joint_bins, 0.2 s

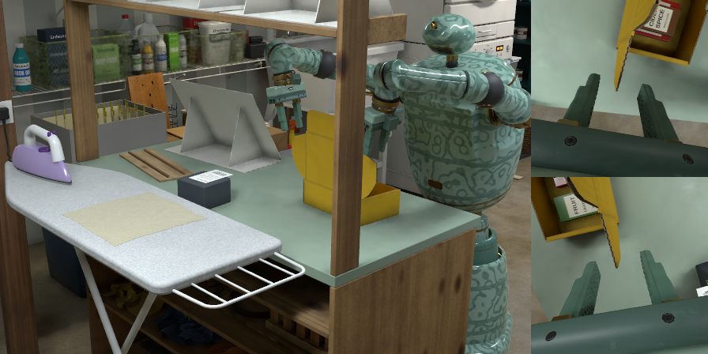R joints 121 16 -95 42 -106 121 -101, 654 -144 1054, -3 24 -97, 100 0 -3, 45. L joints 126 22 -106 47 -94 116 -103, 648 188 1056, -4 -26 -96, -100 0 4, 43. Torso joints 218. Base. Camera 2064 1554 1614, -58 -75 -31, -79 61 0

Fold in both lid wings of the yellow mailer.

121 135 134 148 128 116 146 89 122 133 132 141 129 115 141 90 128 128 128 128
